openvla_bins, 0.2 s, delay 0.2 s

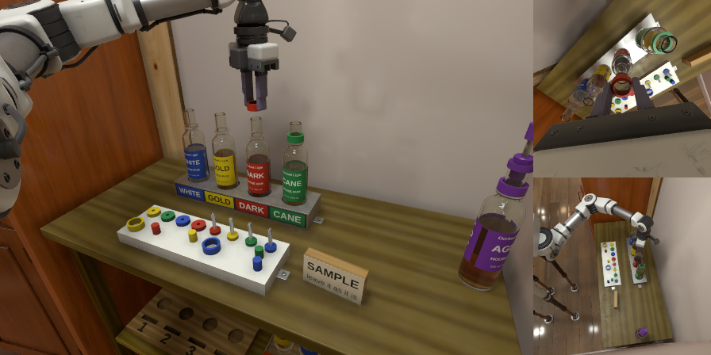R -25 -165 677, 3 87 49, 63 36 -69, 35. Base. Camera 457, -4 -88 -48

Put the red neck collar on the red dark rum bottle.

129 140 135 128 128 128 0 128 128 128
